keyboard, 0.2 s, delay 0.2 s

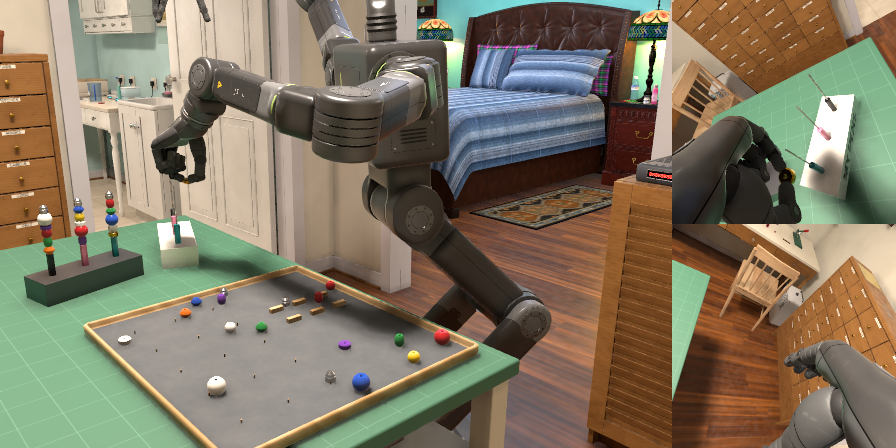R -382 -55 1679, 0 100 0, -97 0 -26, 96, tips 15 -12 123, 21 106 124, 4 106 125, -13 107 122, -28 104 102. L -285 260 1174, 0 100 0, 86 0 -51, 5, tips 18 -32 106, 18 -60 108, 6 -44 68, -10 -41 60, -21 -41 55. Base. Camera 423, 0 28 96, 100 1 0

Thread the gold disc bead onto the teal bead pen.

L> a7 w5 x2 index 1 0 -1
